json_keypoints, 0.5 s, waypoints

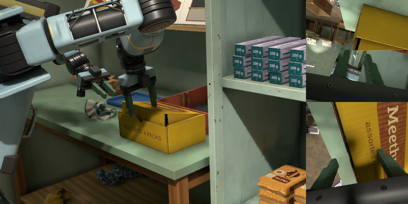R 435 -36 123, 14 4 -99, 94 30 15, 80. L 375 137 142, 28 -87 -41, 95 31 -1, 30. Base. Camera -43 -1342 521, 35 90 -26, 92 -38 -6
{"right": {"points": [418.1, -40.9, 241.4, 387.9, -51.3, 115.4, 482.2, -21.1, 130.1]}, "left": {"points": [341.8, 241.0, 190.9, 398.6, 144.3, 141.5, 351.4, 128.9, 142.2]}, "base": [0.0, 0.0, 0.000]}

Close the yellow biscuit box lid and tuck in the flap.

{"right": {"points": [416.7, -43.0, 227.7, 386.3, -54.5, 101.8, 480.6, -24.1, 116.1]}, "left": {"points": [341.9, 240.8, 190.5, 398.7, 144.1, 141.2, 351.6, 128.8, 141.9]}}
